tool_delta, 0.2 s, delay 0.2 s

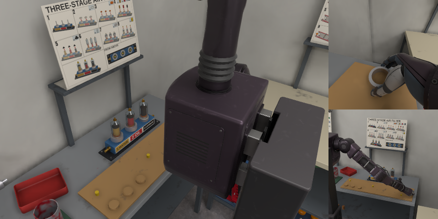R 178 823 1102, -44 81 39, 66 0 75, 59, tips 12 0 105, 20 72 106, 5 71 106, -8 34 55, -18 33 50. Base. Camera 852, 1 58 82, 100 -2 0

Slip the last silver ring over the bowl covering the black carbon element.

R500500500500500500497t500497500i500494500m500496500r500500499l500500500 B500500500
